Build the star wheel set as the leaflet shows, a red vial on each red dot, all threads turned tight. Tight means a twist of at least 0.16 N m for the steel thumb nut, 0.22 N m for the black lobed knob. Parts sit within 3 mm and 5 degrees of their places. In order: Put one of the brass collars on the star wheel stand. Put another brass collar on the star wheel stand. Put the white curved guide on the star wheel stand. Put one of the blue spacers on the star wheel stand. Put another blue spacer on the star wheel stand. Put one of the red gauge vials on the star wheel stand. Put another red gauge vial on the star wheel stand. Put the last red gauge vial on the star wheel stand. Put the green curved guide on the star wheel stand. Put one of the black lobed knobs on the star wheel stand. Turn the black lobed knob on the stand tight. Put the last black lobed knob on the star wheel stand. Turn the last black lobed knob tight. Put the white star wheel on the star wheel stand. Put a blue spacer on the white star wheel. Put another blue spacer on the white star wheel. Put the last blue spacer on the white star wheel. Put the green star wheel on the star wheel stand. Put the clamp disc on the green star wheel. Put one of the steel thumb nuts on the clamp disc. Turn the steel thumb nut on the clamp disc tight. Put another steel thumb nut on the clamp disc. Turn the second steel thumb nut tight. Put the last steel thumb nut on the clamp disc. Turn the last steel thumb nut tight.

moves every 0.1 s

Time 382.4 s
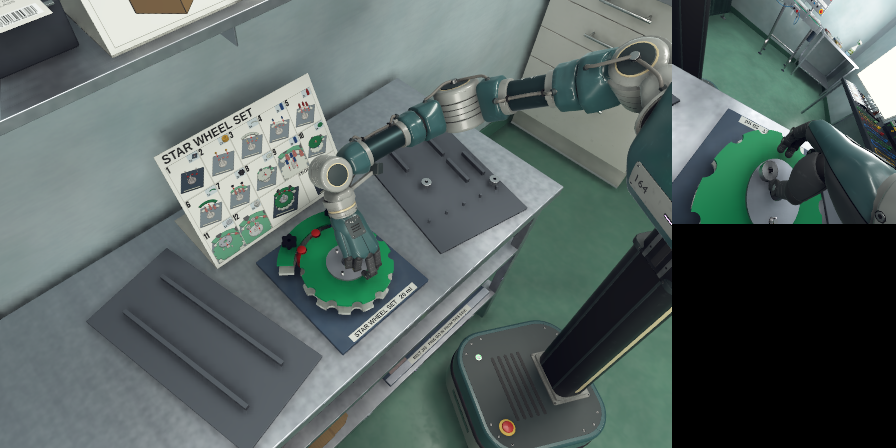C554 R515738393498600498556500417039t515519625i523572625m506573625r490541566l479538559e567682456

Rt505501500
Rt505502500
hold
R503500500t505503500
R505501504
R508502507t505504499
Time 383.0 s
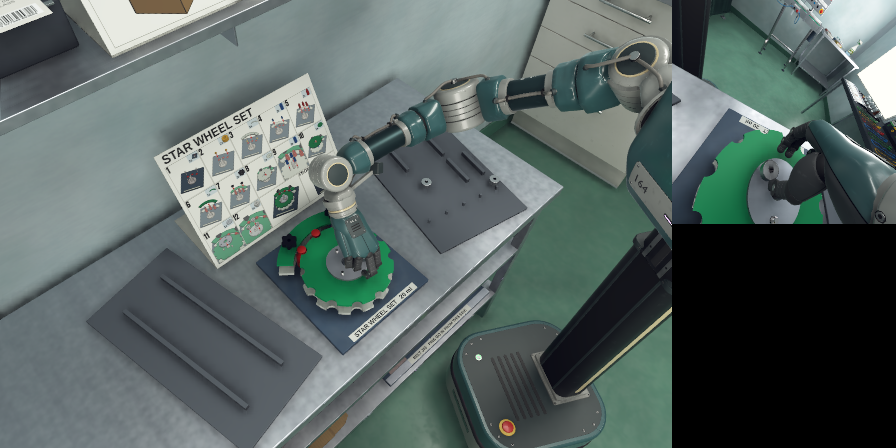C554 R515738394498600499556500417039t515519625i523572625m506573625r490541566l479538559e568682457

R513501506e505498511
R515500501t504505499
R515500496t503507499
R513500491t501508499
R510500488t500509499
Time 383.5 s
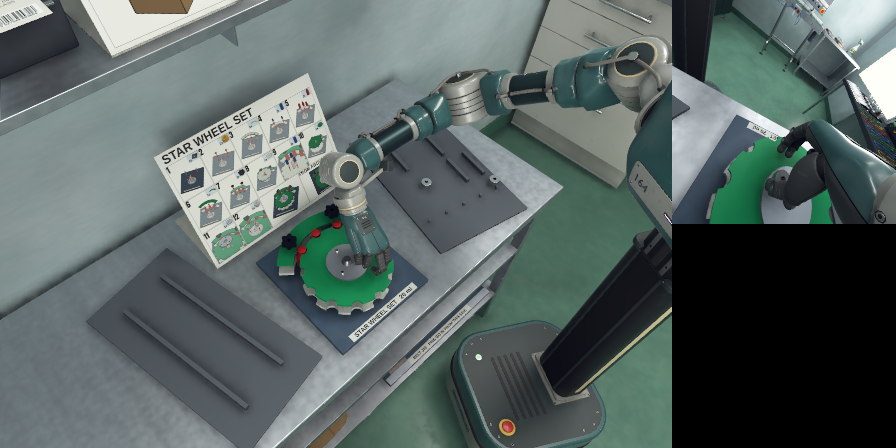C554 R520738395498600499556500417040t520517625i523572625m506573625r490541566l479538559e571682461

R507500485t498510499
R503499483t495509499
R497499483t493507499
R491500487t491503500
R488500494t492499500
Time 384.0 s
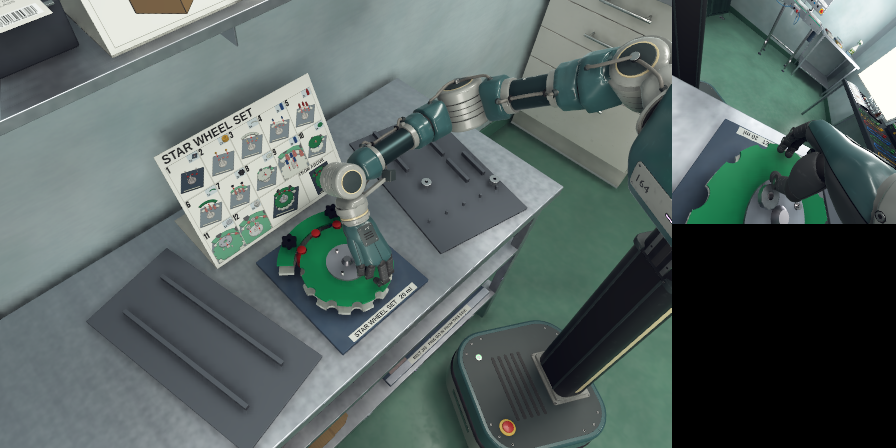C554 R520739388499600499556500417029t516528623i523572625m506573625r490541566l479538559e569683457

R489498501t498495501
R491497506t501494501
R494497509
R495499510t502494501
R494500506t503495500
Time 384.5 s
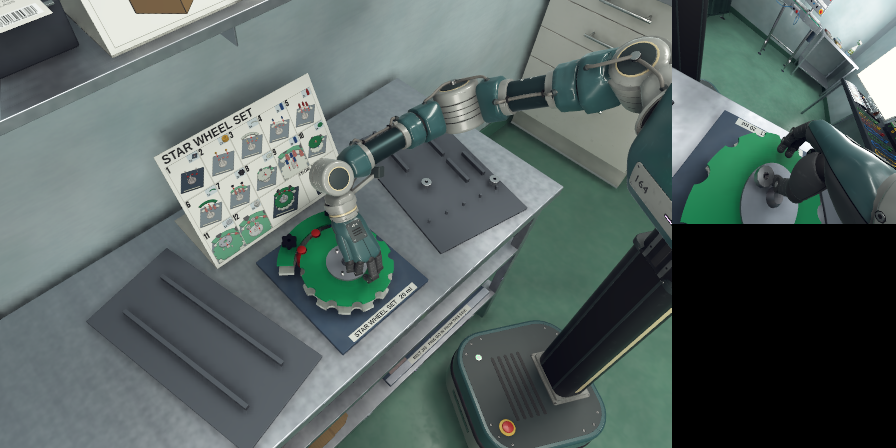C554 R515738391499600498556499417032t513525624i523572625m506573625r490541566l479538559e567681455

R493500504
R496500507t503494501
R500500511500499501500t501492501m500499500
R503501512500493500500
R506501507500487500500t499499500
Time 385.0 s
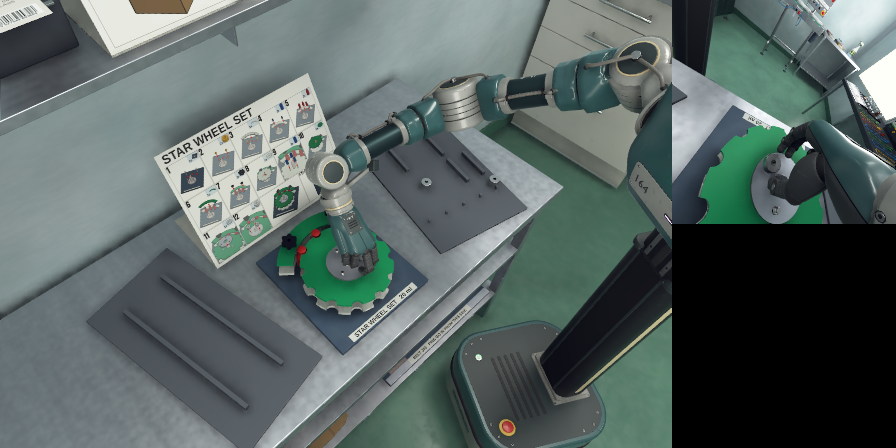C554 R513738396499600498559500419038t517519624i523572625m506572625r490541566l479538559e566681456

R506501503500485500500t499502500
R505501503500488500500t499503500
R503500502500493500500t499502500
hold
hold
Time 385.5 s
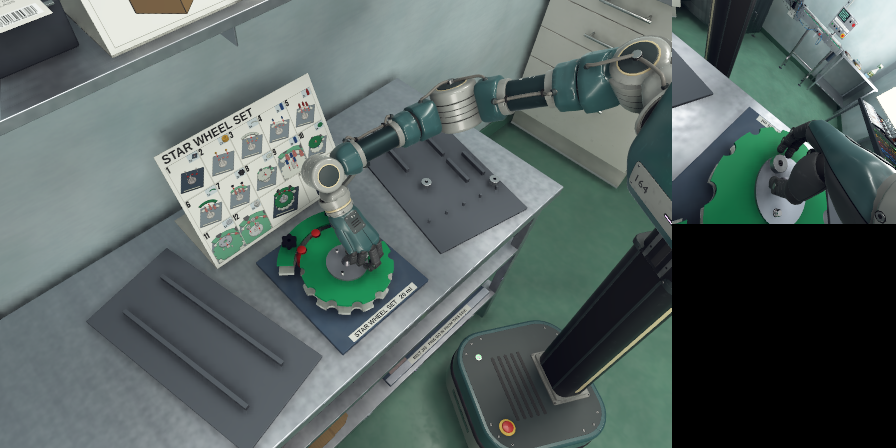C554 R515739398499600498572499431036t515521624i523572625m506572625r490541566l479538559e565680454

hold
R502499500
R502499501501501500500t500503500i500497500m500498500
Rt500508500i500492500m500492500
Rt500506500i500493500m500494500
Rt501511498i500495499m500495499r500500499l500501499
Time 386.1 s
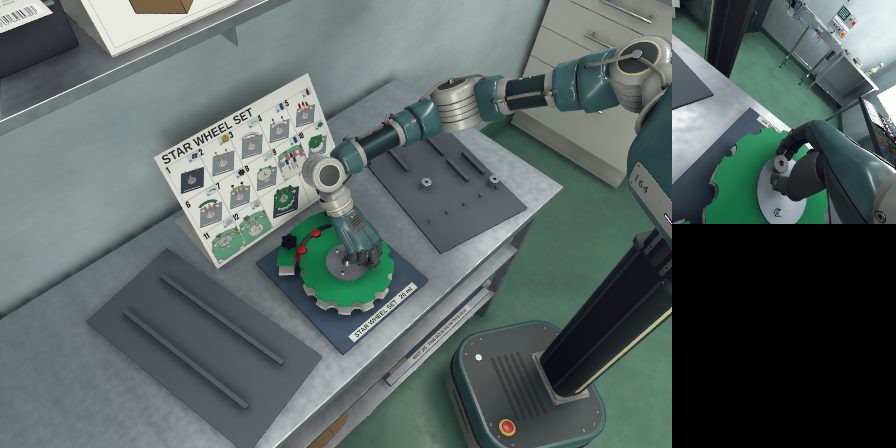C554 R515739398499600499572500430024t515527624i523566626m506566625r490541566l479538559e565680454

Rt502524492i499488497m500490496r500500497l500501498
Rt503529489i498486495m500488495l501500497
R502499499500501501500t502523491i498488496m500491496r500500497l501500497
R502499499500508501500t502526490i498486495m500490496r500500497
R502499499500515500500l500500498
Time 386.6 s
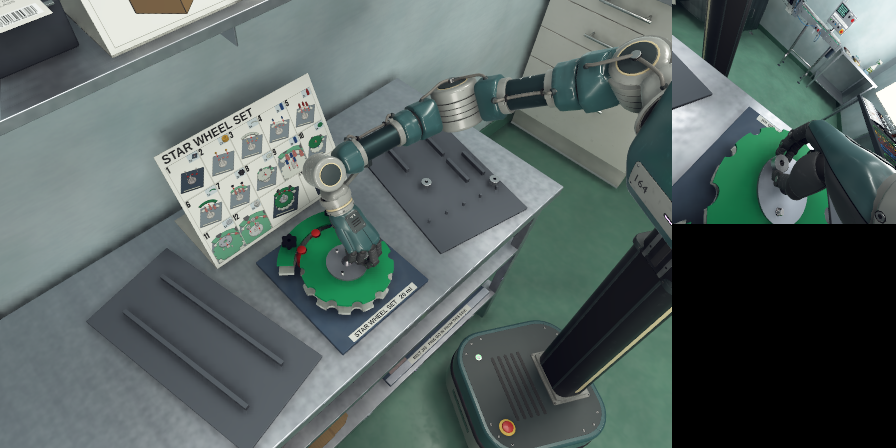C554 R515739398498600499568500427018t515531624i524564625m506563624r491540562l479539555e566680455

R502499499500519500500t504530487i498485495m499488495r500500497l500500498
R501499499500520500500t505526490i497487496m499490496l500500498
R501499499500520500500t507528488i497487495m499489495r499501497l500501498e511500516
R501499498500520501500t508531486i497484494m500487494
R502499499500520501500t509535483i497482493m500486493l500501499
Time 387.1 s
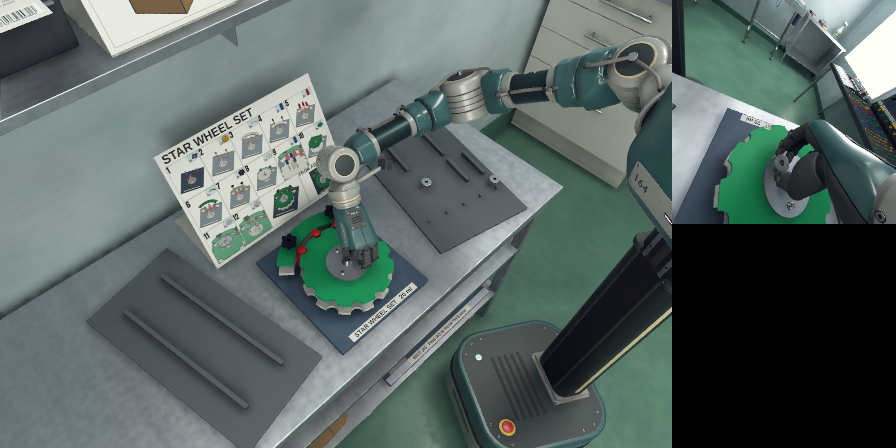C554 R515739398498600500539500408016t512532623i524564625m505562623r490541558l479540552e572681463

R502499499499521500500t510536482i497481493m500486493r500501498l500501499
R502499499499521500500t511536482
R502499499500520501500t513536482r500501499l500501499
R502499498500520501500
R501499498500519500500t515534483i495484493r500501499
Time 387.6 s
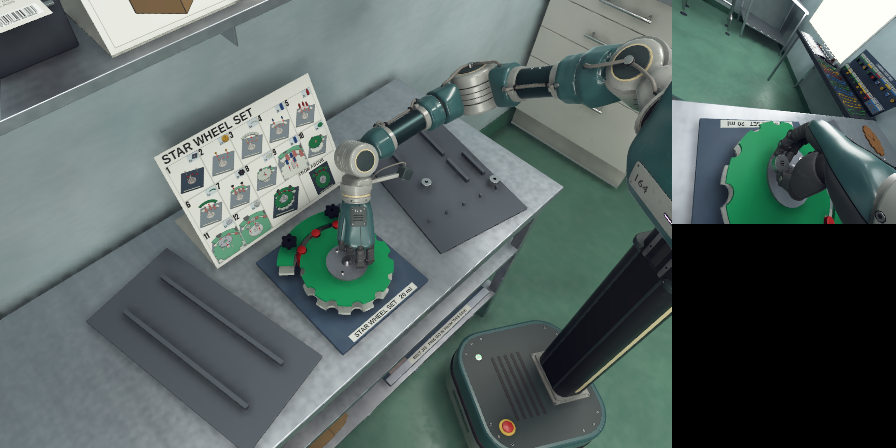C554 R515739398498600499503499400014t508533623i525561624m506563624r490542556l478542551e579682471

R501499499500512500500t517533484i495486494
R501499499500505500500t518532485m499487494
Rt518531485
Rt518532485
R502499499500502500500t517533484i498484494
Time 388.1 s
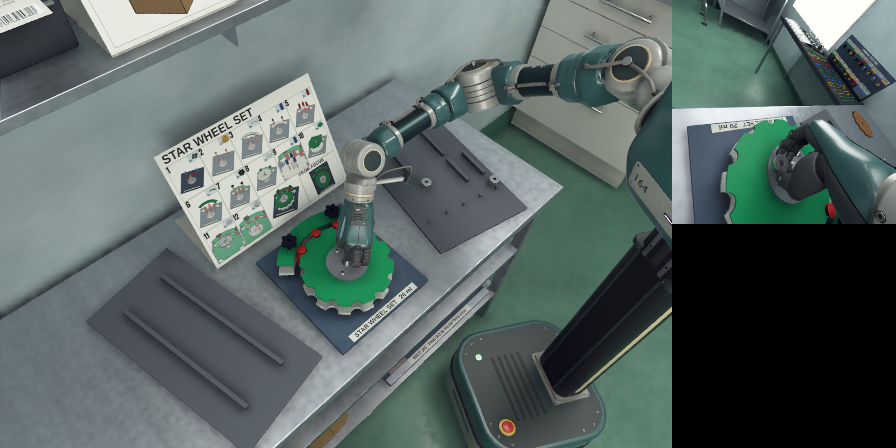C554 R515739398498600499492499400015t510533623i523564624m505561623r490543556l478542551e580682472

R503499498500509500500t517533483i498482493
R504499498501516500500
R504499498501519500500t517532484m500492497
R504499497500520500500
R504499497500521500500
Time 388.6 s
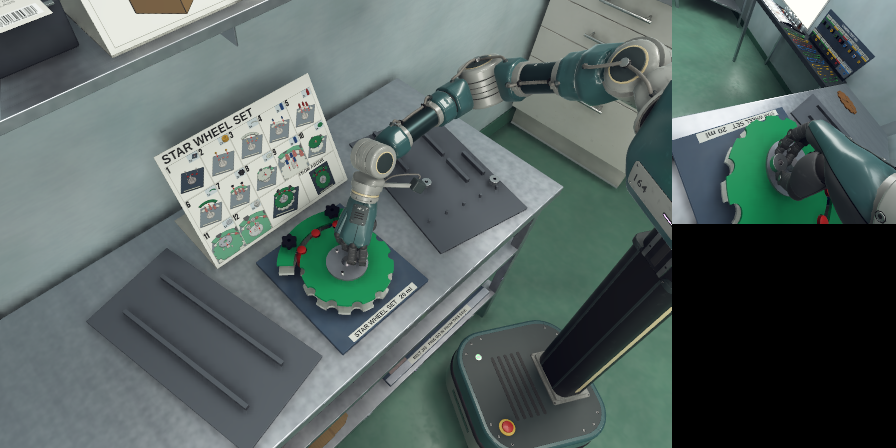C554 R514739399498600500467500406013t510534623i526564625m505558622r490543556l478542551e584682476

R504499497500521500500t518530485i495482493m500494497
R504499497500521500500t519529486
R504499497500520500500
R506499496500513500500t519527487i497482493m500497499
Rm500499500
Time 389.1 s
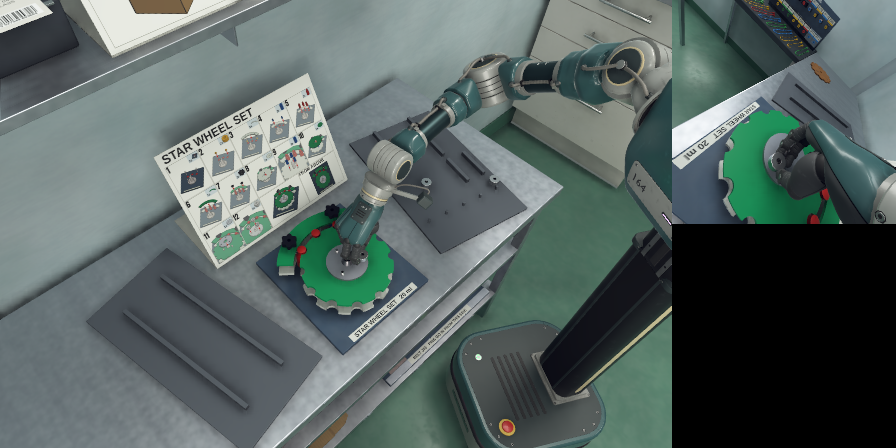C554 R514739400498600500438499421009t511535622i523564625m505555621r490543556l478542551e587683478

Rt519525488m500501501
hold
Rt513518493i498486495
Rt505506499i499495499
Rt500499500i500501500
Rt501499500m500501500
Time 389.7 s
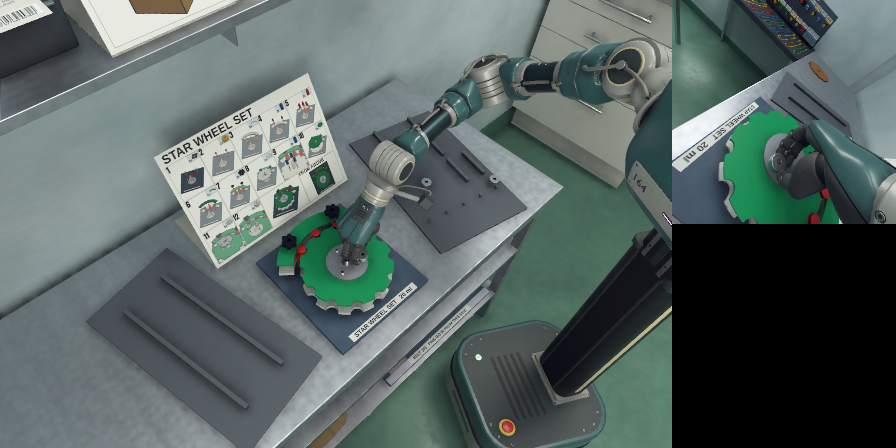C554 R514739399498600501437499422012t508533622i524566625m505556622r490543556l478542551e588683478

R505499495t502499500i500502500m500502500
Rt503499500i500502500m500503500
Rt503493500i500506500m500507500r500499501l500499501
Rt506490501m501512502r500499502
Rt508491501i500503500m502513503r500498506l501498505
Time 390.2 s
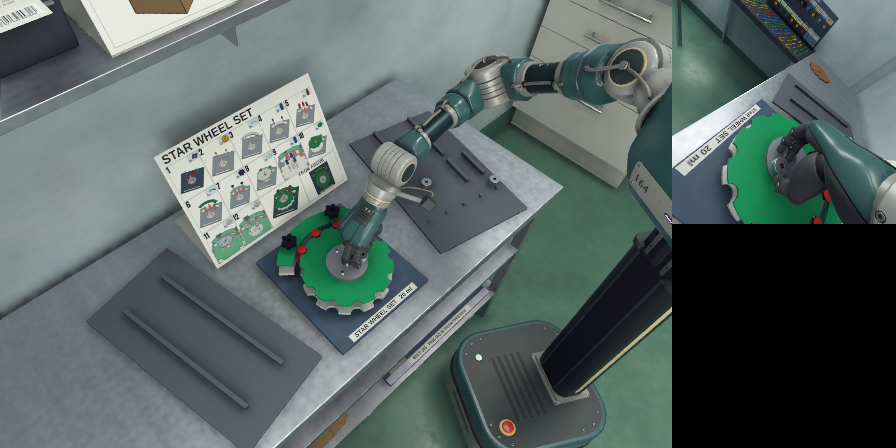C554 R515739398498600500438499422030t513524623i524572625m505566623r490542557l478541552e587683477

Rt505495501i500499500r500499504l501499504
Rt501500501m501502501l501498504
R501500501500496500500m500500501r500500505l500500504
R501500500500492500500l500500504
R500500500500487500500
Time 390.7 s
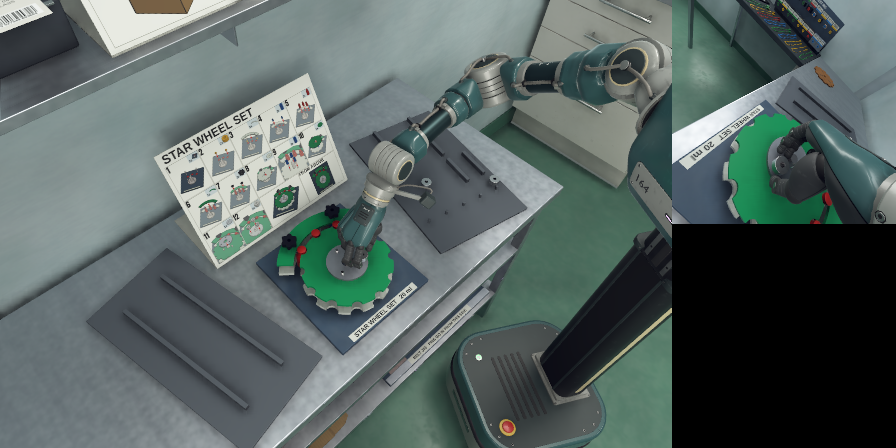C554 R515739398498600500444499417033t515523624i524570625m507571625r490541565l478539559e587683477

R500500499500484500500
R501499499500482500500
R502499499500482500500
R501499499500482500500
R501499499500482500500
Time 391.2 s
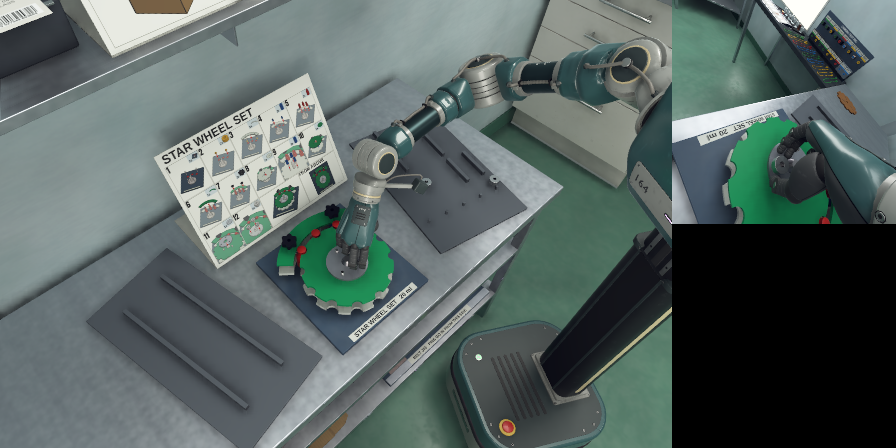C554 R515739398498600500474499404033t515523624i524570625m506571625r490541565l478539559e583681476

R501499499500482500500
R501500499500482500500
R501500499500482500500
R501499500501482500500
R501499499501482501500
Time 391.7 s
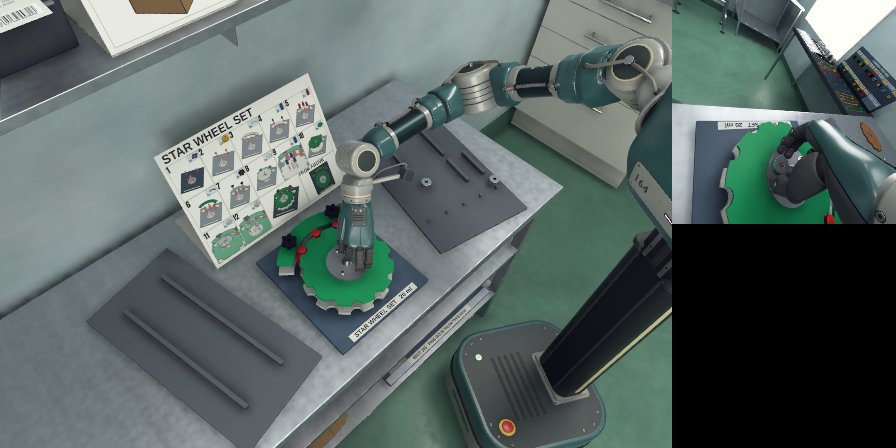C554 R515739398498600499507500400033t515523624i524570625m506571625r490541565l478539559e578682471

R501499499500483500500
R501499499500484500500
R501499500500485500500
R501500500500488500500
R501500499500493500500
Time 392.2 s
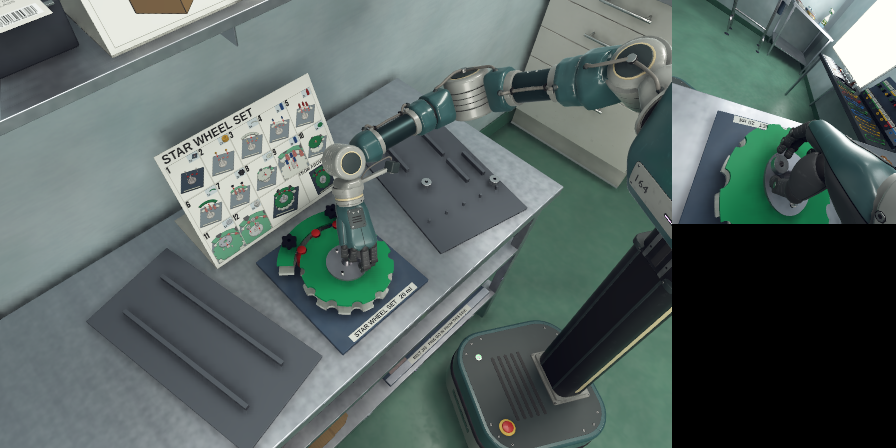C554 R515739398498600499532499405033t515523624i524570625m506571625r490541565l478539559e573682465

R501499499501497500500
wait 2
R502500499500500500500
Rt500503500i500499500m500497500
Rt500508500i500493500m500492500
Rt500503500i500497501m500498500
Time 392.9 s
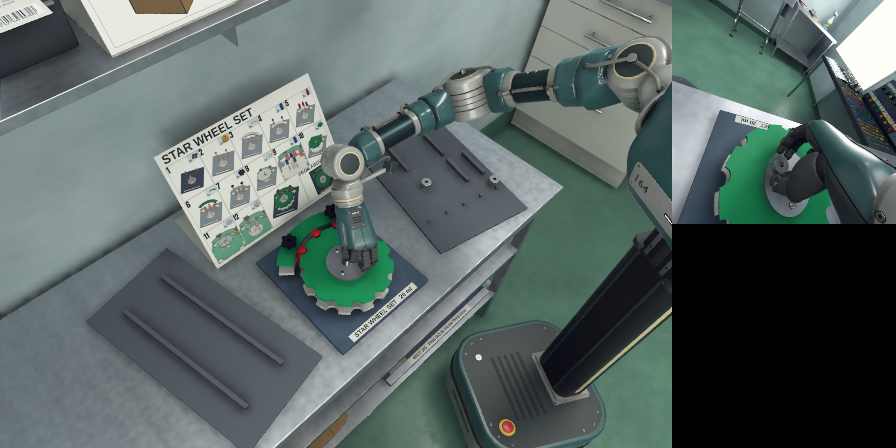C554 R515739398498600499534500406027t515526624i524568625m506567625r490541565l478539559e573682464

R501499500t501511497i499495499m500495498r500500499l500500499
Rt502525491i498490496m499490495r500500497l501500497
Rt504537483i498483493m499483492
R502499498500501500500t505537481i498482493m499483492r500500497l501501497
R502498499500508500500t505537482i498481494r500500497l501500498e504497507
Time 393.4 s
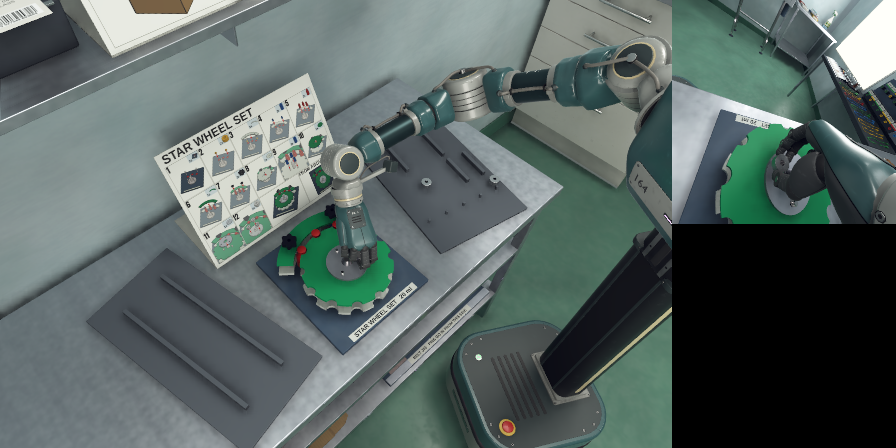C554 R515739398498600499533500406017t515532623i524564624m506563623r490541562l479539556e573682465

R502498499499515500500m499484493l500500498
R503498499499519500500i497481493r500500497l500500498
R502499499500521500500l500500498
R502499499500521500500t508537481m501485493r500501497l500501498
R501498498500519501500
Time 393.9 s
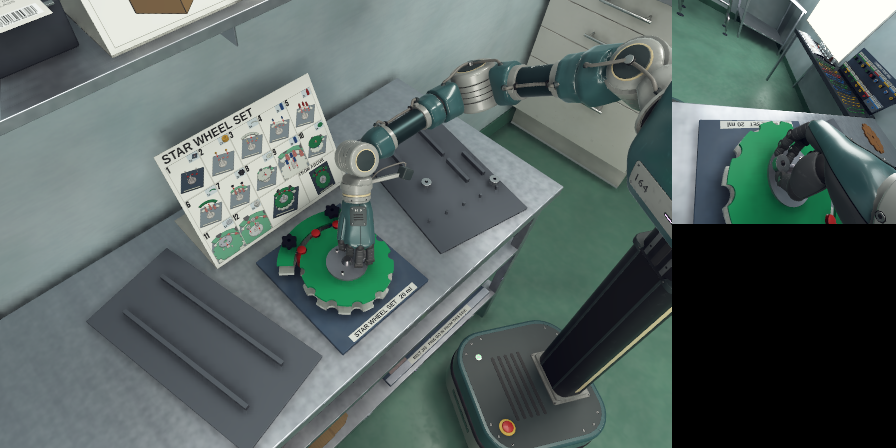C554 R515739399499600499501499400015t510532623i526562624m504562624r490541558l479540553e579681471

R501498499500512501500
Rt513536482r499501499l500501499
Rt514535483i495484494
Rt514534484m500485493l500501499
Rt511526490i497488496m500489495r500501499
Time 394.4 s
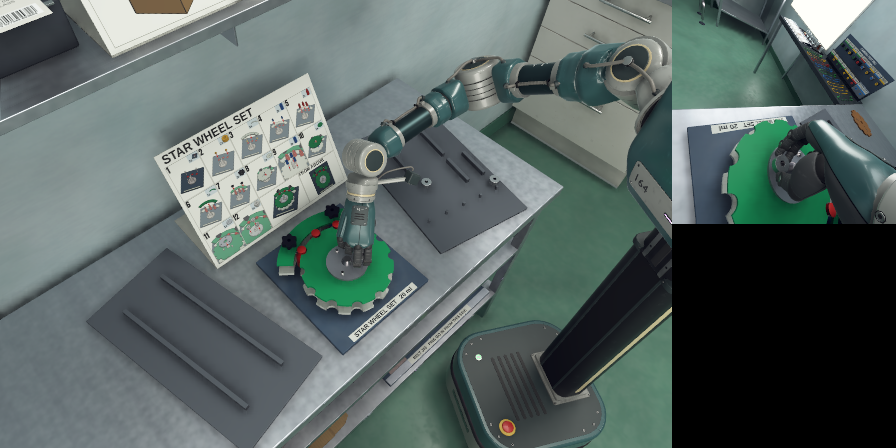C554 R515739399498600499491499400015t509532623i524563624m506562624r490542557l478542552e580681473

Rt503509498i500495499m499496499r501500500
Rt499500500i501500500m499500500l500499501
Rt499499500i501501500m499501500r500499501
Ri501502500m500502500
Rt501499499i500502499m500502499
R501500499t502494500i500505500m500506500r500500501l501500501
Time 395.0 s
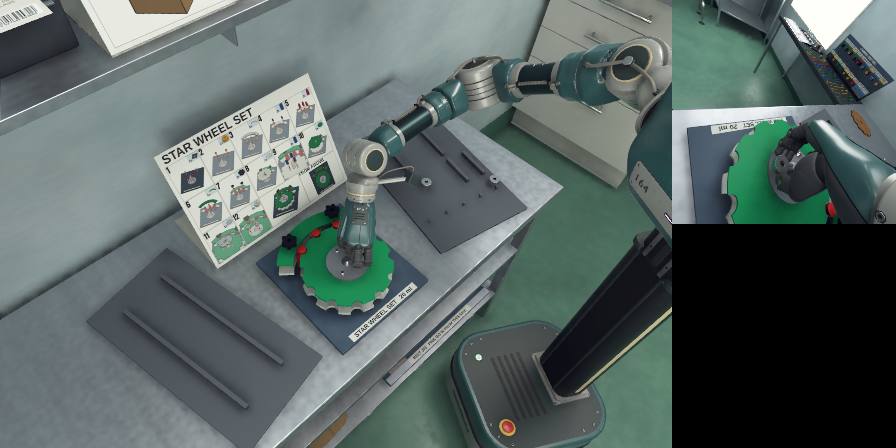C554 R515739398498600499491499400021t509529623i526565624m506565624r490541557l478541552e580681473

Rt505492501i499506501m500507501r500499504l501498503
Rt505494501i499504501m500505501
Rt504498501m501501501l501498503
R501498500i499501500r500500502l500500502
R501491500r500500502l500500502
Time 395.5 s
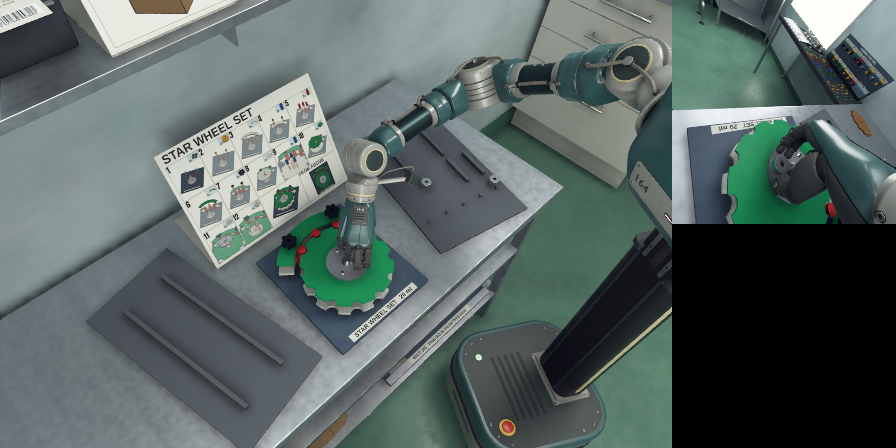C554 R515739399498600499491499400033t514522624i524571625m507571625r490540562l479539556e580681473

R502483501r500500502l500500502
R508479509500499500500r500500502
R516481521500497500500r500500502l500500502
R524488534500495500500r500500502
R529495542500494500500r500500502
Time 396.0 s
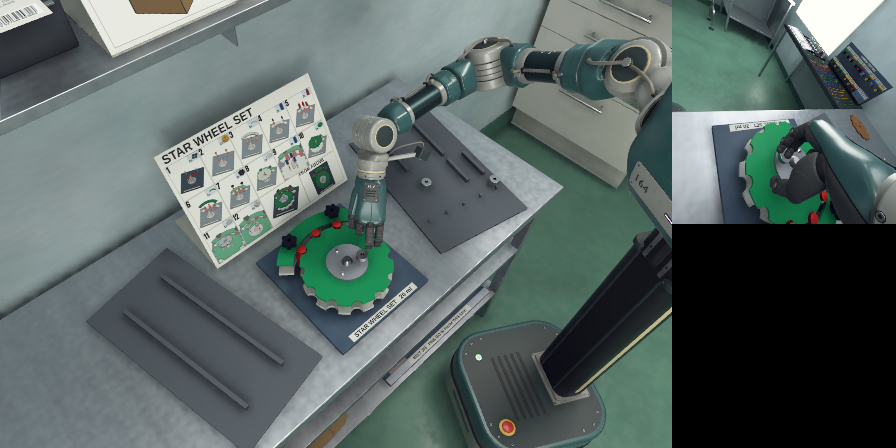C554 R522731409498600499496499400033t514523624i524571625m507571625r490540565l478539559e585675482

R531499545500494500500
R532500545500493499500
R532501545501493499500
R531501545501493500500
R531503545500494500500
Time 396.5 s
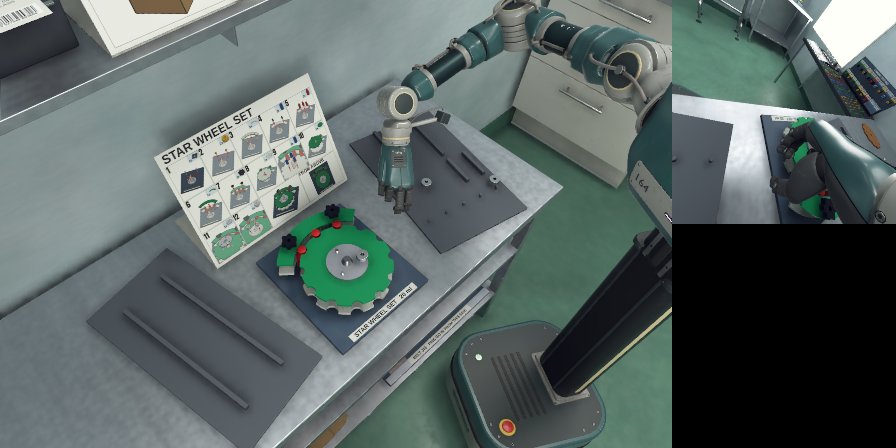C554 R538732434497600499508499400033t514523624i524571625m507571625r490540566l478539559e600659497

R532505546500494500500
R532507545500493500500
R531510544500493499500
R530515543500493499500
R528520541501494500500
